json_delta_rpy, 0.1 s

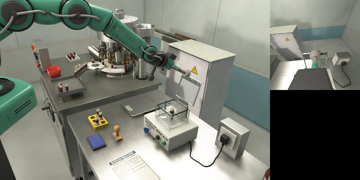R 599 -558 336, 59 -61 -53, -72 -69 0, 40. Camera -363 -554 758, 85 22 -48, 25 -97 0

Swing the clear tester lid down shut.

{"arm": {"position": {"x": 14.2, "y": -13.7, "z": -1.9}}}
